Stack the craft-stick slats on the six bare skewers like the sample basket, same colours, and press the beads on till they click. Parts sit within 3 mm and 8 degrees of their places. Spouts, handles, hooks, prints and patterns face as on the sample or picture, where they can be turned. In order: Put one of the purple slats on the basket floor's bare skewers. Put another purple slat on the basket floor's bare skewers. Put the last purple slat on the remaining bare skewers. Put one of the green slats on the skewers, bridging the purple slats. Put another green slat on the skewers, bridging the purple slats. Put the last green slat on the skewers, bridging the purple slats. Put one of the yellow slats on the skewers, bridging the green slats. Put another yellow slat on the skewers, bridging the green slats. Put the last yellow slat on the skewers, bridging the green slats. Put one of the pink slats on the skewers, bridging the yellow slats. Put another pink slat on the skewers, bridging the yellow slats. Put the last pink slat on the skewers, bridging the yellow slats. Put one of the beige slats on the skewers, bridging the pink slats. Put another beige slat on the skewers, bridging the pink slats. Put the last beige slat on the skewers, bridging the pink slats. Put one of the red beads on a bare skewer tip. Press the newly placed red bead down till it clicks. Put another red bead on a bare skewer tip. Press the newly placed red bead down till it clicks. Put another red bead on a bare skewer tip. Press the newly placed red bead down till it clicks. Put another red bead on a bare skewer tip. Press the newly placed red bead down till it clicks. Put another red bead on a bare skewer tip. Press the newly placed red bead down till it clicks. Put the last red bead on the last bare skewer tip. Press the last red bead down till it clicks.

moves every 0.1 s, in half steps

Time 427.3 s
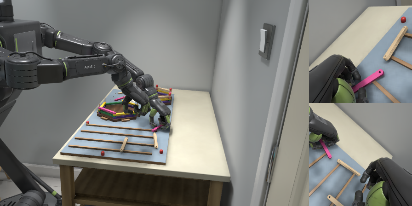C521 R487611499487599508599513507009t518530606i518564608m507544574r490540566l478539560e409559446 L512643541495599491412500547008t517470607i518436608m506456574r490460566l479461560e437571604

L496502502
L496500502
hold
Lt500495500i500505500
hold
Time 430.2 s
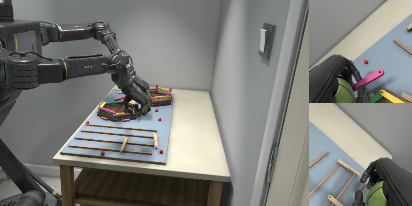C521 R487611499487599508599513507009t518530606i518564608m507544574r490540566l478539560e409559446 L488625576500600498401500516002t518466606i519443607m506456568r490459560l478459554e428548644

L473508540504490500500e484502527
R498498500 L482512525504494500500
L491510509
L496506502
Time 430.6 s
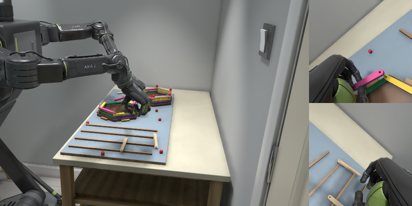C521 R487611499487599508599513507009t518530606i518564608m507544574r490540566l478539560e410559446 L484627582500600500401500511002t518466606i519443607m506456568r490459560l478459554e426549648

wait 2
L498498500
hold
L498500498
hold
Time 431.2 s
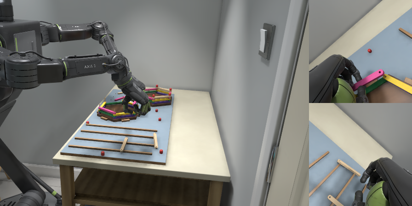C521 R487611499487599508599513507009t518530606i518564608m507544574r490540566l478539560e409559446 L484628582500600500401500511002t518466606i519443607m506456568r490459560l478459554e426549648

hold
hold
L498500500500496504500
L498502500500492506500
L498502500502490506500
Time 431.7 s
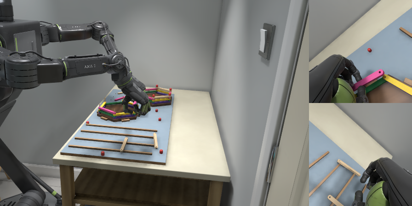C521 R487611499487599508599513507009t518530606i518564608m507544574r490540566l478539560e409559446 L484628582498600500400498509002t518466606i519443607m506456568r490459560l478459554e426549647

L498502500502490506500
L498504500
hold
L496504502500500500500
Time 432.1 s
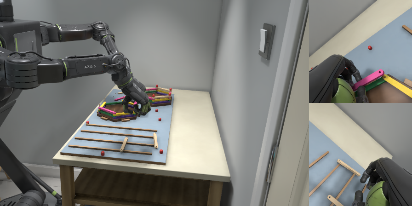C521 R487611499487599508599513507009t518530606i518564608m507544574r490540566l478539560e409559446 L484629582495600500400495504002t518466606i519443607m506456568r490459560l478459554e427549646

L498504500t500498499i500502500r500500501l500500501
L498506500
L498504500
L498502500
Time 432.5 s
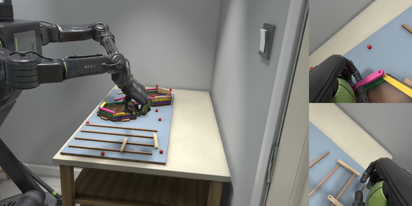C521 R487611499487599508599513507009t518530606i518564608m507544574r490540566l478539560e409559446 L484631582495600500400495504002t518466606i519443608m506456568r490459561l478459555e427550645

hold
L498498500
hold
L498498500500500498500
L496504502499500490500
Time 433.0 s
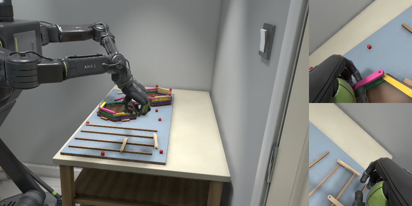C521 R487611499487599508599513507009t518530606i518564608m507544574r490540566l478539560e409559446 L484631582495600500400495504002t518466606i519443608m506456568r490459561l478459555e427550645

L496508502497502484500
L496516500497502488500
L498520500
L498516500
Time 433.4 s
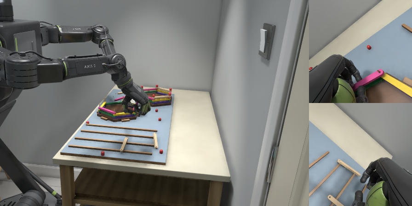C521 R487611500487599508599513507009t518530606i518564608m507544574r490540566l478539560e409559446 L484634582503600499400503505002t518466606i519443608m506456568r490459561l478459555e427554647

L498508500
hold
hold
L498498500
